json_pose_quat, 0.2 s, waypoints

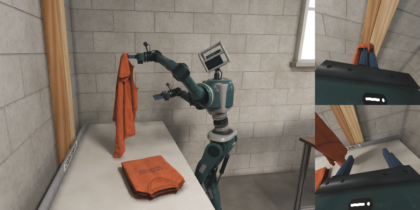R 524 102 1149, 68 70 -20, 72 -70 0, 85. L 467 495 1495, 76 65 0, 65 -76 1, 3. Base. Camera -611 1584 1527, 58 -78 -23, -80 -60 0
{"right": {"position": [0.524, 0.102, 1.149], "rotation": [0.244, -0.714, -0.303, -0.582], "gripper": 0.085}, "left": {"position": [0.467, 0.495, 1.495], "rotation": [0.243, -0.662, -0.249, -0.664], "gripper": 0.003}, "base": [0.000, 0.000, 0.000]}

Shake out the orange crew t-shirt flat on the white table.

{"right": {"position": [0.529, 0.143, 1.145], "rotation": [0.229, -0.718, -0.274, -0.598]}, "left": {"position": [0.470, 0.492, 1.497], "rotation": [0.253, -0.664, -0.262, -0.653], "gripper": 0.000}}
